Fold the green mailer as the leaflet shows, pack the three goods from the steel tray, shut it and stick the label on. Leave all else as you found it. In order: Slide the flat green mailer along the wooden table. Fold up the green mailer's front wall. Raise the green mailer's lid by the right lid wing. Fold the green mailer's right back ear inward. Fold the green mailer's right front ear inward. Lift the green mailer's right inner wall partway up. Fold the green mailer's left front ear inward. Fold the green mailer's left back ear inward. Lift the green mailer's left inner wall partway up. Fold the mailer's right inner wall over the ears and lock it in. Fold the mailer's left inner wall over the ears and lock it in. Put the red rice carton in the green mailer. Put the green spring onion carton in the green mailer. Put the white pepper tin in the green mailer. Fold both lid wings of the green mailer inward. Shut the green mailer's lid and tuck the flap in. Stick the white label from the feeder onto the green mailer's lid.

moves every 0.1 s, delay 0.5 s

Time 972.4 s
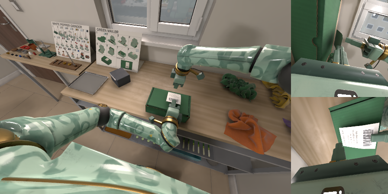C551 R543606352506598516470517406000e581531287 L537611329531518593505402517000e452595300 E517552

R499513497 L499506498
R500507498
R500502499 L500501499
hold
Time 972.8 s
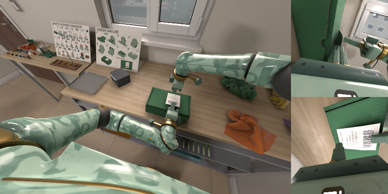C551 R542612350505598516470517406000e581534287 L537615328531518593505402517000e452596298 E517552

hold
hold
R500500499
R500502499
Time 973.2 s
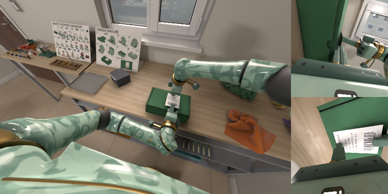C551 R542618349505598516470517406000e581538287 L536617328531517593505402517000e451596298 E517552

R500503500
R500502500
R500502500
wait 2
R500502499 L500499499500500500513
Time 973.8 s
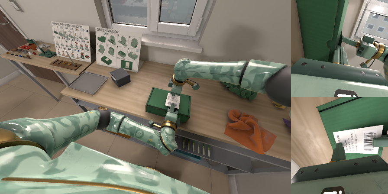C551 R542619349505598516470517406000e581538287 L537617328531518593506402517000e451596298 E517552

hold
hold
R500501500
L499500495
R500502500 L496499487e499503496
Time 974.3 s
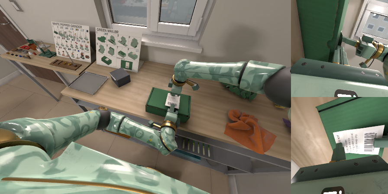C551 R542619350505598516470517406000e581538287 L537617328531518593506402517000e452596298 E517552

L493498480
L492497478
L494503481501500500506
L497514489
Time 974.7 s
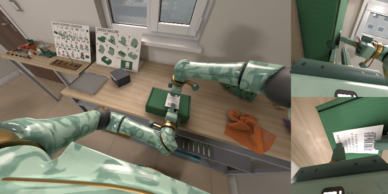C551 R542620349505598516470517406000e581539287 L537617328531517593506402517013e451597297 E517552

L499517498500500500503
L502510506
L502503508
hold
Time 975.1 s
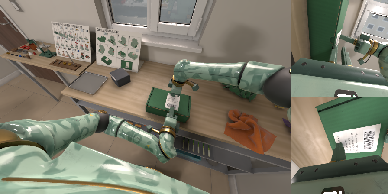C551 R542620350505598517470517406000e581539287 L534617319532518593506402517013e450600293 E517552

L500500501
hold
hold
R499502497
